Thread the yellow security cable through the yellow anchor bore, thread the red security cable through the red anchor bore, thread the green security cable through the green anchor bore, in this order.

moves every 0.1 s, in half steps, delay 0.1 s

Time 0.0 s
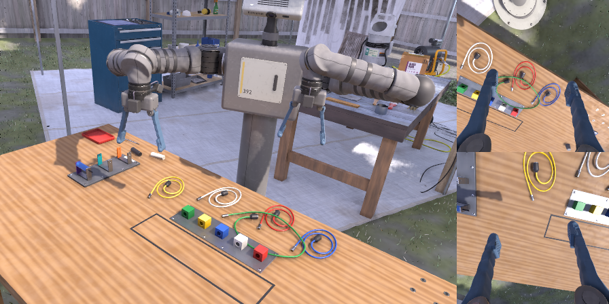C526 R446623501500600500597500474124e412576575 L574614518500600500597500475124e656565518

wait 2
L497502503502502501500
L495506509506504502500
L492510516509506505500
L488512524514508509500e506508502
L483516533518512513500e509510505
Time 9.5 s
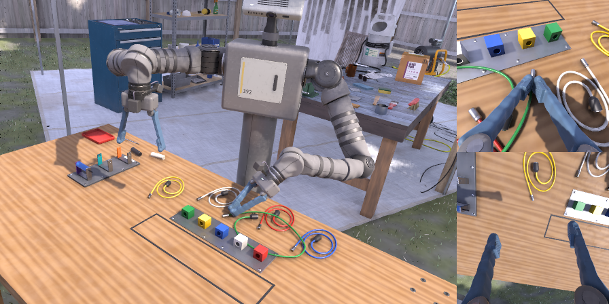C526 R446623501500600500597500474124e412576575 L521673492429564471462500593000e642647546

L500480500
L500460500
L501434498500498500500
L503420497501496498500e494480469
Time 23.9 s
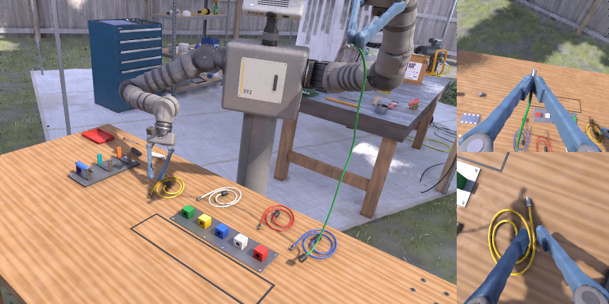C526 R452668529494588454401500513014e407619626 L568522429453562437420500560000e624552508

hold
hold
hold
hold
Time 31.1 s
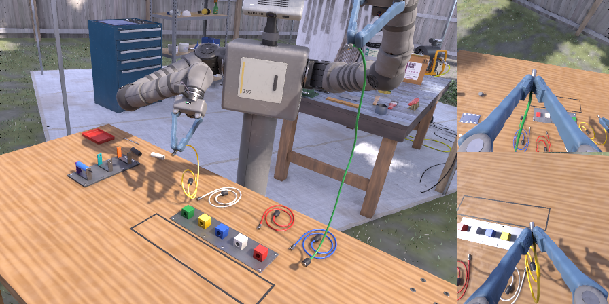C526 R479622495478575437406499533002e424608568 L568522429453562437420500560000e624552508

R615496427486524504500e601428381
R615496427486524504500e606408391
R613496427486524504500e616402401
R613498427488522505500e630424416
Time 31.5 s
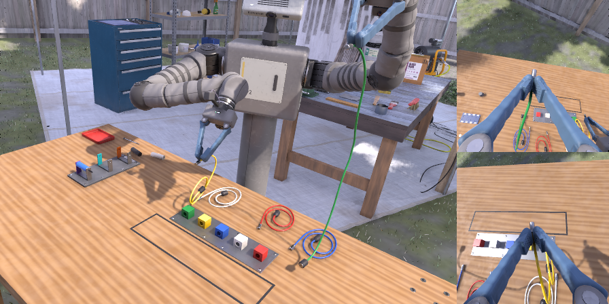C526 R496622483467569436411499545002e438598552 L568522429453562437420500560000e624552508

R610504430488522505500e637436429
R598528438489520504500e632462448
R581554450490518502500
R547586471494510501500
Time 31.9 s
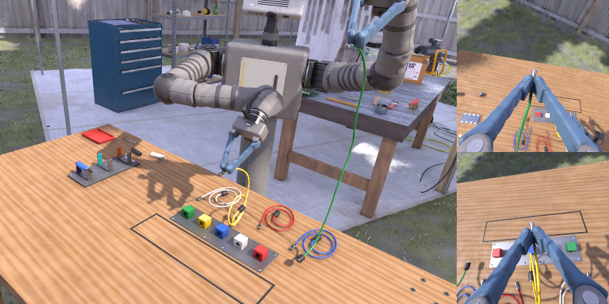C526 R516625470454562437419499559002e466586537 L568522429453562437420500560000e624552508

R515606494
R489612517498500499500
R474610531
R470604540
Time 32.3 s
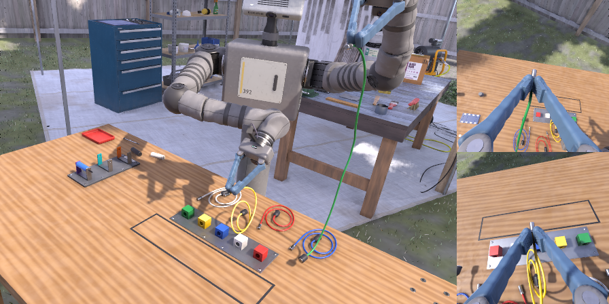C526 R516643471452561437420500560002e468596538 L568522429453562437420500560000e624552508

R466598544
R468590548
R472582552
R478574552
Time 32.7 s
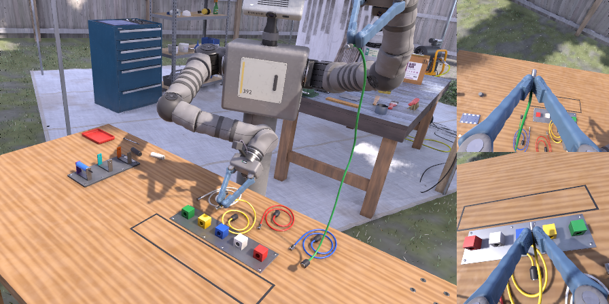C526 R511659479453561436420500560002e462605542 L568522429453561437420500560000e624552508

R482566550503502500500
R483556536
R485546518
R489530507
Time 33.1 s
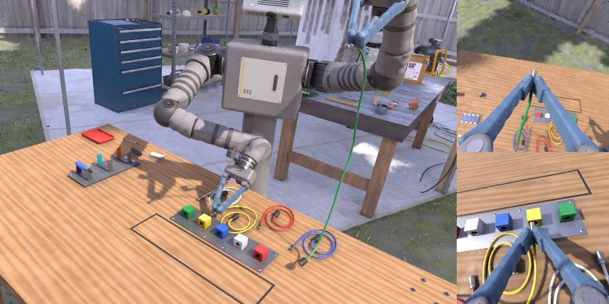C526 R508669486452562437420500560002e460611545 L568522429453562437420500560000e624552508

hold
hold
hold
hold
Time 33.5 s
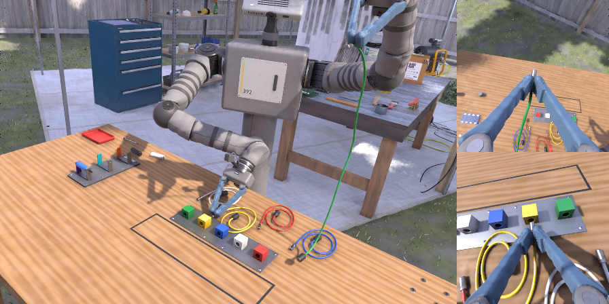C526 R507671486452562438420500561002e459611545 L568522429453562437420500560000e624552508

hold
hold
hold
hold
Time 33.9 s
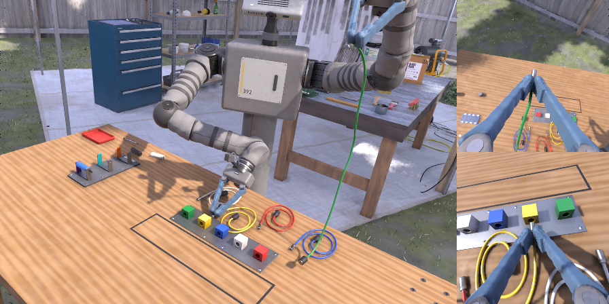C526 R507671486452562438420500561002e459611545 L568522429453562437420500560000e624552508

hold
hold
hold
R497502495
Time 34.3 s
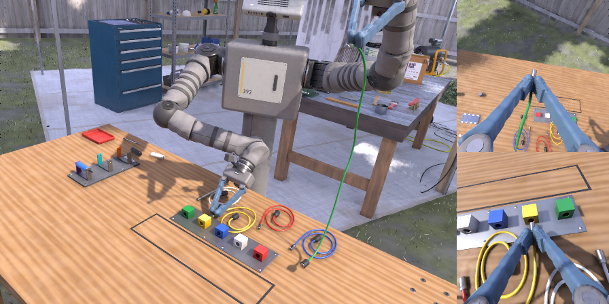C526 R507671486452562438420500561002e459611545 L568522429453562437420500560000e624552508

R495502488
R492502485497498500500
R490500487495498503500
R489496488488498508500
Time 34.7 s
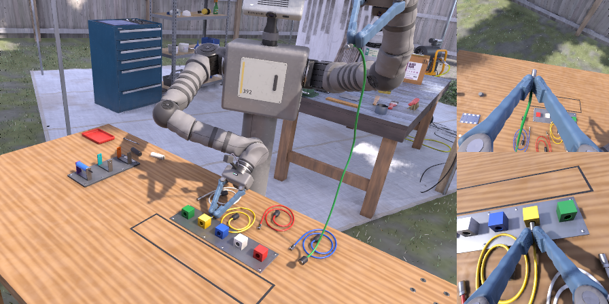C526 R506671484452561437420500560002e459611545 L568522429453562437420500560000e624552508

R490494487481500513500
R490494487476500516500
R489494488475500518500
R489494488477500518500
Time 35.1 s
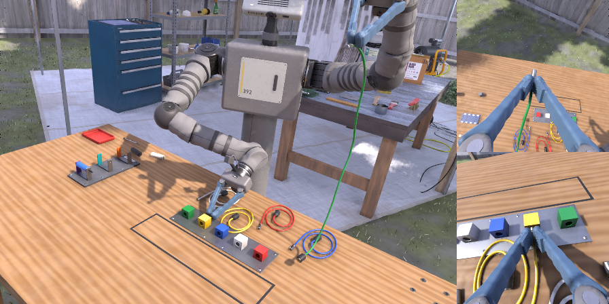C526 R504670482448548430420500560002e461613546 L568522429453562437420500560000e624552508

R491494490479500516518
hold
hold
R498498499
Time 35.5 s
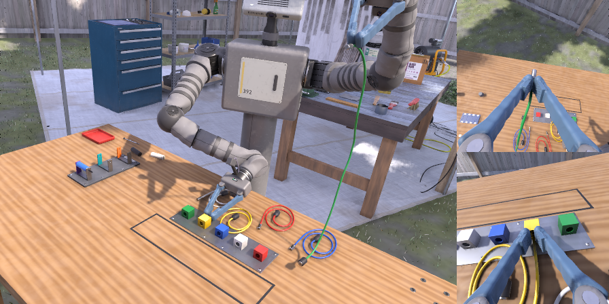C526 R503670480445538426420500560020e463616546 L568522429453562437420500560000e624552508

R497498500
R502488507507500495500
R509478518515500489515
R522480539523500482500e483490502
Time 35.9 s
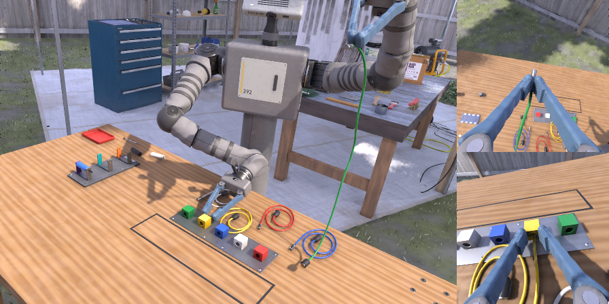C526 R503668481446542427420500560035e461615546 L568522429453562437420500560000e624552508

R532492555528500479500e489500504
R537500559527500480500e495508506
R532504555524500484500e498510506
R522504536
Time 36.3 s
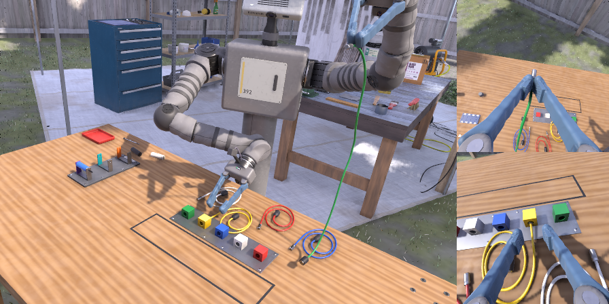C526 R509667490451557434420501560036e460615547 L568522429453562437420500560000e624552508

R509502518508502496500
hold
R500500500
R500500500500500500500
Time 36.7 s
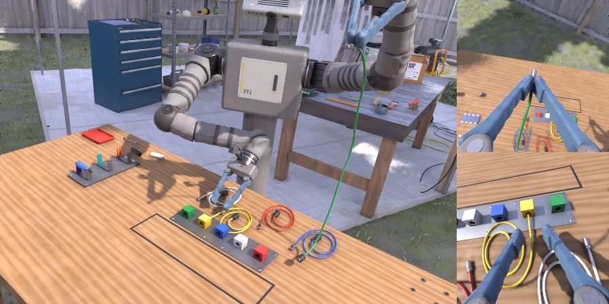C526 R510667493452562437420500560036e460616547 L568522429453562437420500560000e624552508

hold
hold
hold
hold
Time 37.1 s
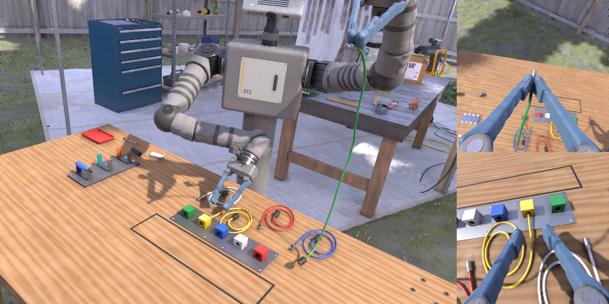C526 R510667493453562437420500560036e460616547 L568522429453562437420500560000e624552508

hold
hold
hold
hold
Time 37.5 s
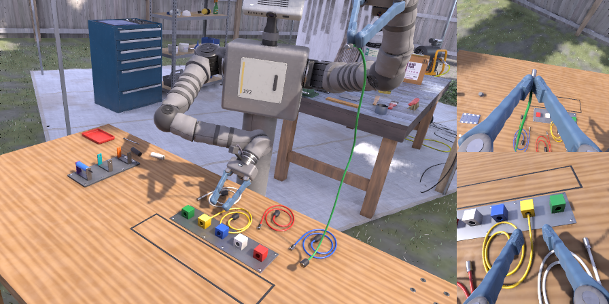C526 R510667493453562437420500560036e460616547 L568522429453562437420500560000e624552508

hold
hold
hold
hold
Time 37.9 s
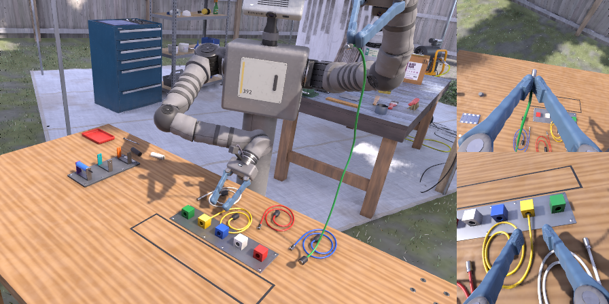C526 R510667493452561437420500560036e460616547 L568522429453562437420500560000e624552508

hold
hold
hold
R499510492500500500481
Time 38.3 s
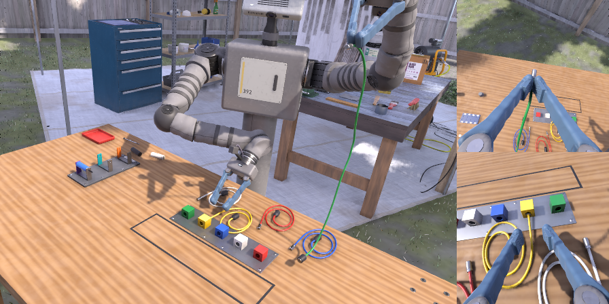C526 R510667493452561437420500560036e460616547 L568522429453562437420500560000e624552508

R497520487
R496528486
R498528493
hold
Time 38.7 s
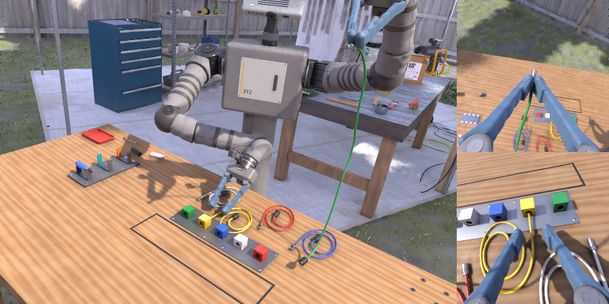C526 R510671491452561437420500560025e460617547 L568522429453562437420500560000e624552508

R500510500
hold
R500502500500500500483
hold
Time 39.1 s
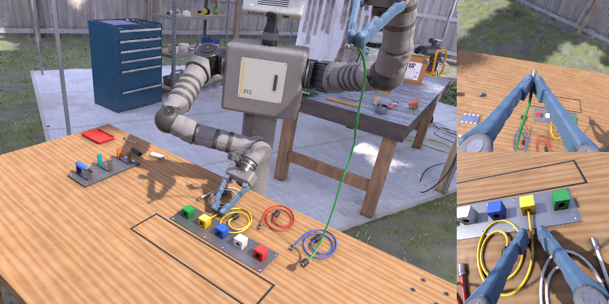C526 R510672491452561437420500560003e460617548 L568522429453562437420500560000e624552508

R500500500
hold
R497500497
R490496487
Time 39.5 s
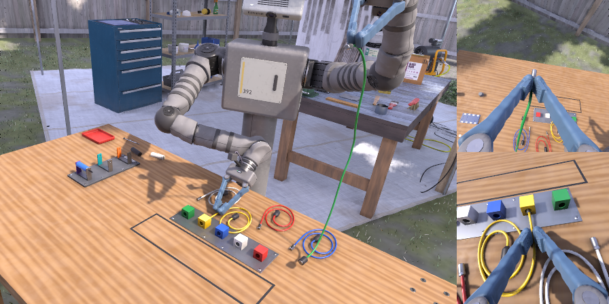C526 R510672491452561437420500560002e460617548 L568522429453562437420500560000e624552508

R483490473499500502500
R477488462493500505500
R474490460488500508500
R474494463483500512500
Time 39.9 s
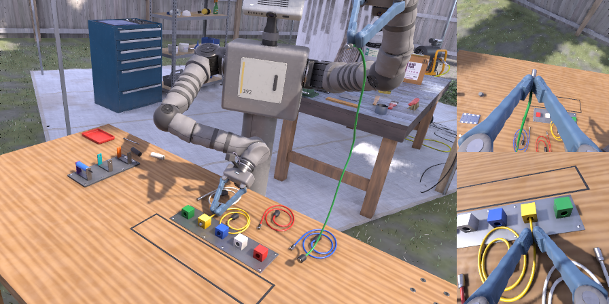C526 R506671486451558435420500560002e459615547 L568522429453562437420500560000e624552508

R477496468483500512518
R485496477488498508500
hold
hold
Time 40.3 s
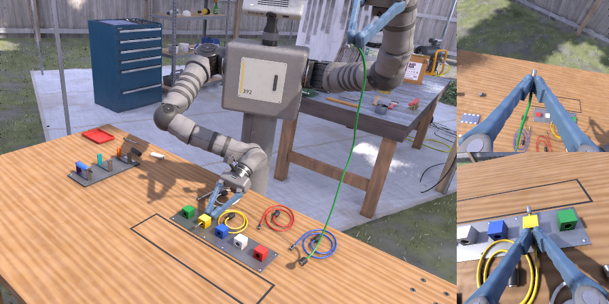C526 R503670481448551431420500560005e460615547 L568522429453562437420500560000e624552508

hold
hold
R499500502501502498509
R500488503508502494500
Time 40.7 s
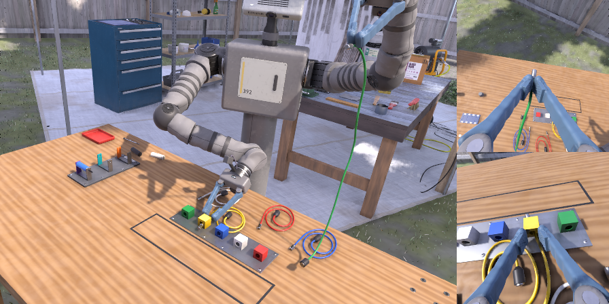C526 R503670481448550431420500560025e459614547 L568522429453562437420500560000e624552508

R503474505515500489500
R506462505520500485500
R505462507521500484500
R503474503516500490500
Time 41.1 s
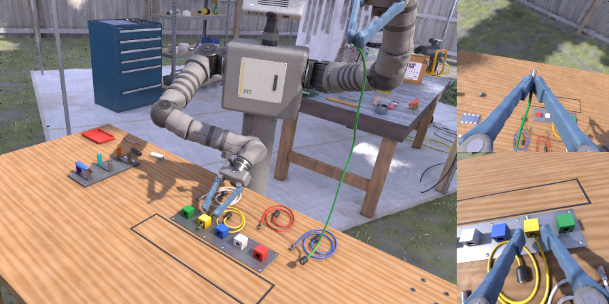C526 R504665482452561437420500560030e456610546 L568522429453562437420500560000e624552508

R502486501
R502496501504500498500
hold
R500500500
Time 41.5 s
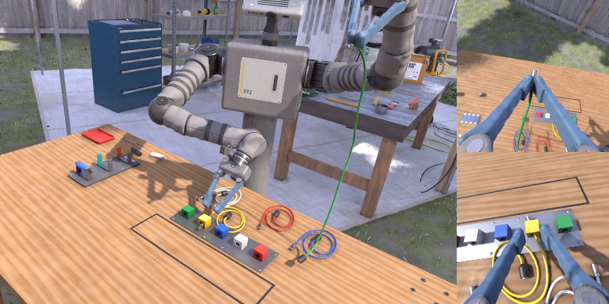C526 R504663482454564439420500560030e455609546 L568522429453562437420500560000e624552508

hold
hold
hold
hold
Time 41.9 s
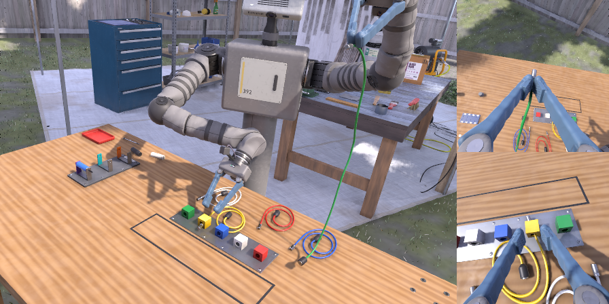C526 R504663482454565439420500560030e455609546 L568522429453562437420500560000e624552508

hold
hold
hold
hold
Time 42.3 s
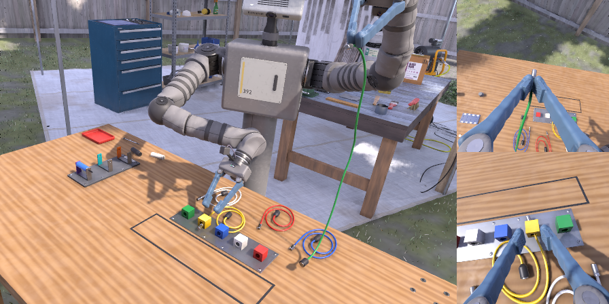C526 R504663482454565439420500560030e455609546 L568522429453562437420500560000e624552508

hold
hold
hold
hold
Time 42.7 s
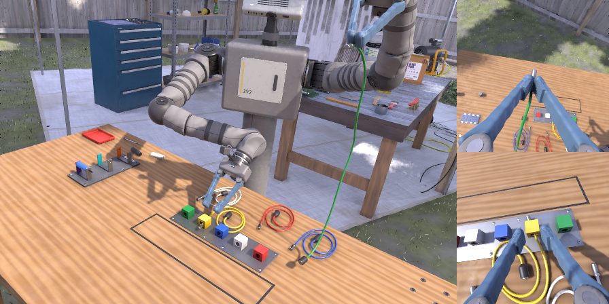C526 R504663482454565439420500560030e455609546 L568522429453562437420500560000e624552508

hold
hold
hold
R493502489509500492500
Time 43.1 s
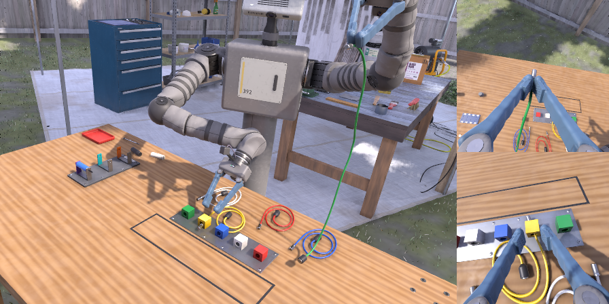C526 R504663482454565439420500560030e455609546 L568522429453562437420500560000e624552508

R488504480521500484500
R480502468533500476500
R480502465541500469500
R478500461544500466500
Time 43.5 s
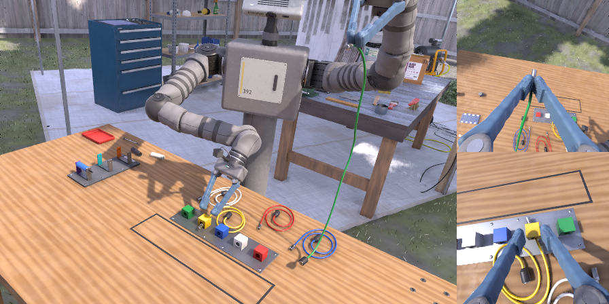C526 R501664478462579451420499560030e451605546 L568522429453562437420500560000e624552508

R478502461545500465500
R478502461544500466500
R481504463542500468500
R486524473532498474500
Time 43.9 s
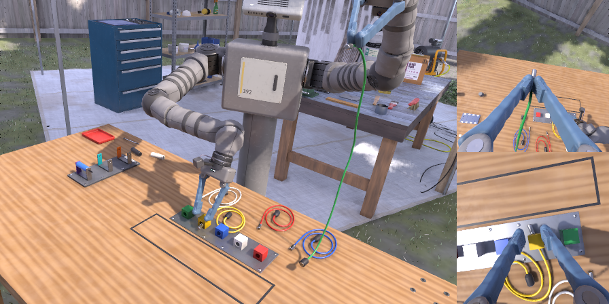C526 R497665471480595475421499561030e451602546 L568522429453562437420500560000e624552508

R493546484520498483500
R497556495
R500548497503500497471
R500530500
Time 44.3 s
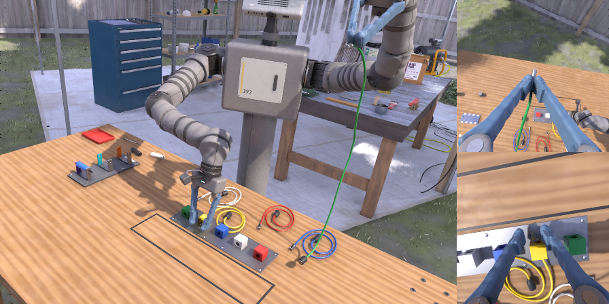C526 R496672469488598484420500560030e453606546 L568522429453562437420500560000e624552508

R500514500
hold
hold
hold
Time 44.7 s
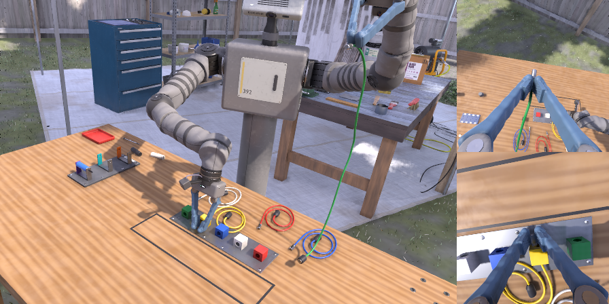C526 R496674469487598483420500560008e453607546 L568522429453562437420500560000e624552508

R500500497
R494498479496494502500
R488496459492488506500
R479496441488484508500
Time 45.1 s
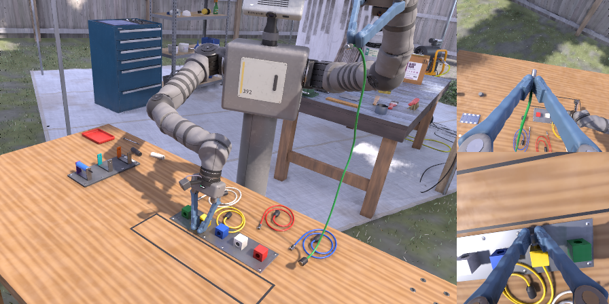C526 R496674467487598482419500559008e454607546 L568522429453562437420500560000e624552508

R475498433485484508500
R471502429485486508500
R469504430485486508500
R470504433486488507500
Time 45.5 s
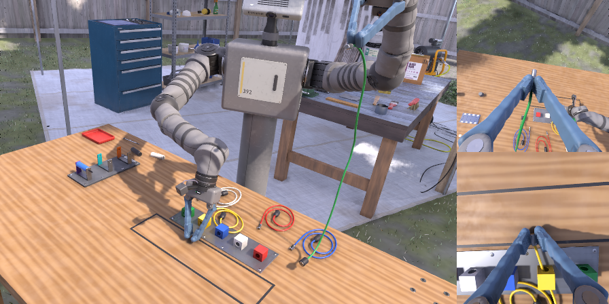C526 R491674455484595474413499550008e459606544 L568522429453562437420500560000e624552508

R473504441485488506500
R481502461
R491502480
hold
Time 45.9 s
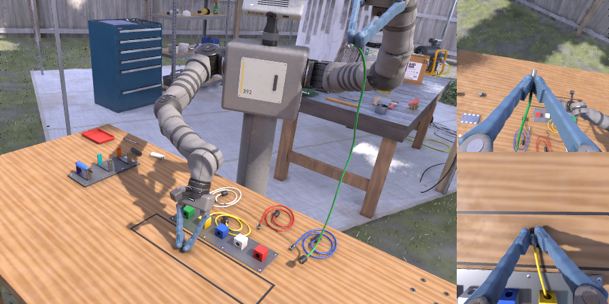C526 R487675447483593467411500546008e461606543 L568522429453562437420500560000e624552508

hold
hold
hold
hold
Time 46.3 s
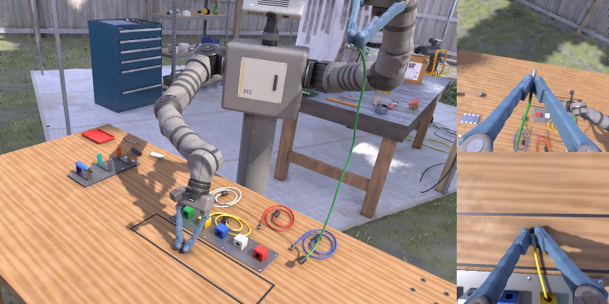C526 R487675447483593467411500545008e461606543 L568522429453562437420500560000e624552508

hold
hold
hold
hold
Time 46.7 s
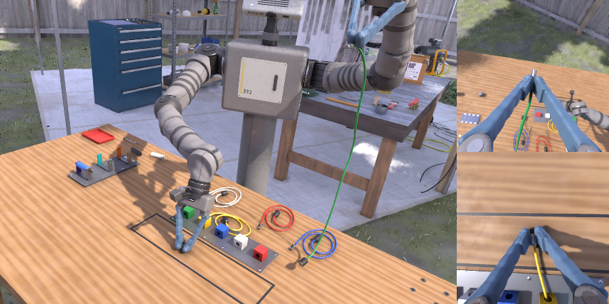C526 R487675447483593467411500546008e461606543 L568522429453562437420500560000e624552508

hold
hold
hold
hold
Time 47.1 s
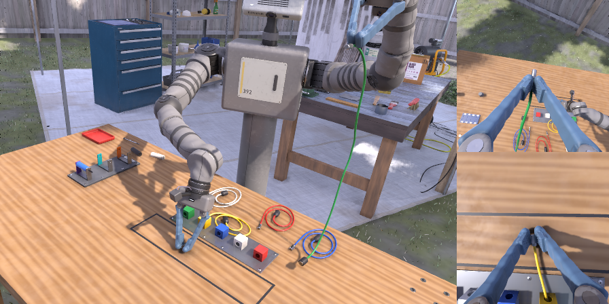C526 R487675447483593467411500546008e461606543 L568522429453562437420500560000e624552508

hold
hold
hold
hold
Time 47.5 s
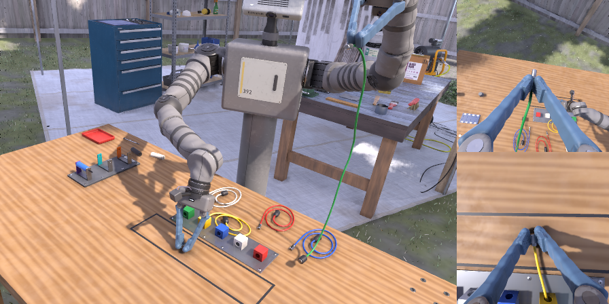C526 R487675447483593467411500546008e461606543 L568522429453562437420500560000e624552508

hold
hold
hold
hold
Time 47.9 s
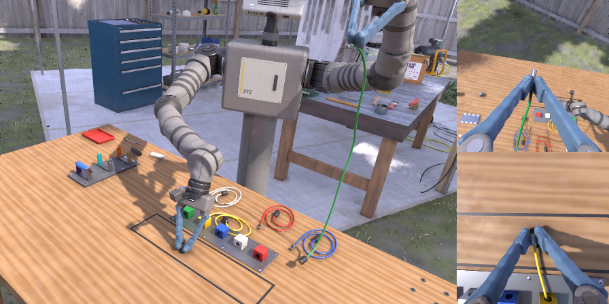C526 R487675447483593467411500546008e461606543 L568522429453562437420500560000e624552508

hold
hold
hold
hold
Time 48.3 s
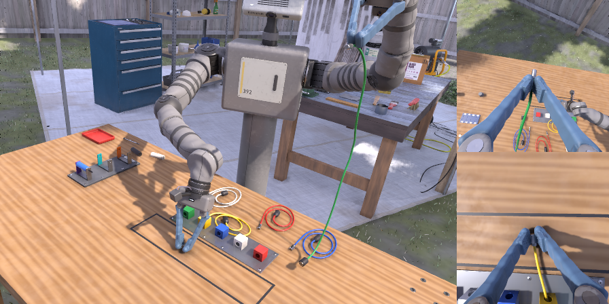C526 R487675447483593467411500546008e461606543 L568522429453562437420500560000e624552508

hold
hold
hold
hold
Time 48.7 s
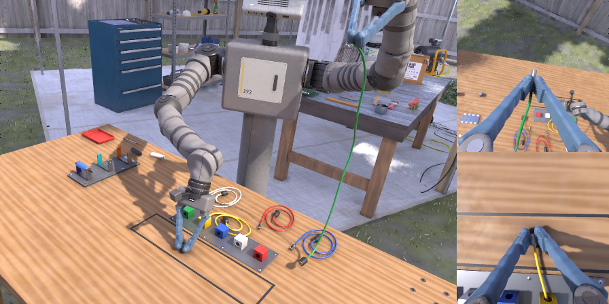C526 R487675447483593467411500546008e461606543 L568522429453562437420500560000e624552508

hold
hold
hold
hold
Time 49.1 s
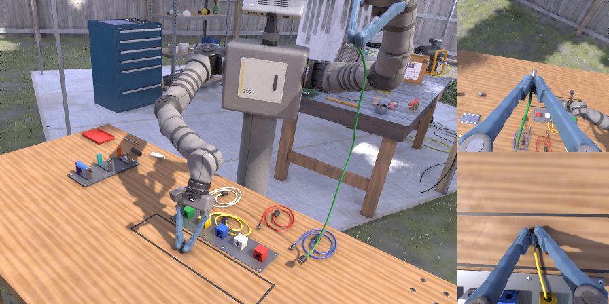C526 R487675447483593467411500546008e461606543 L568522429453562437420500560000e624552508

hold
hold
hold
hold
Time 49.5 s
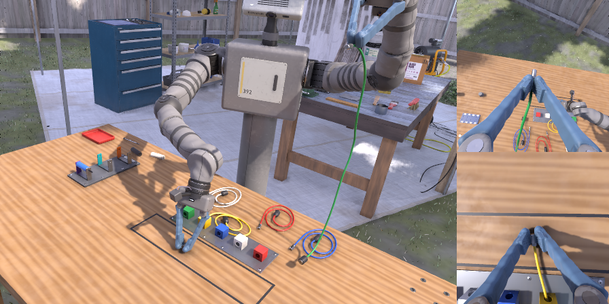C526 R487675447483593467411500546008e461606543 L568522429453562437420500560000e624552508

hold
hold
hold
hold
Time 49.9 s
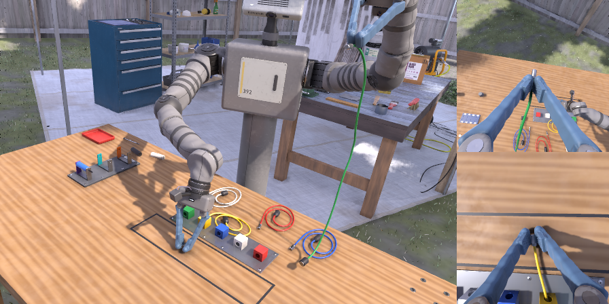C526 R487675447483593467411500546008e461606543 L568522429453562437420500560000e624552508

hold
hold
hold
hold
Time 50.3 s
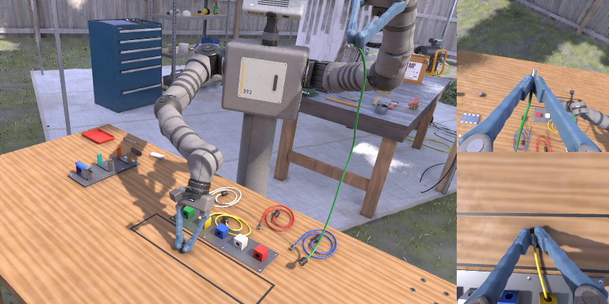C526 R487675447483593467411500546008e461606543 L568522429453562437420500560000e624552508

hold
hold
hold
hold
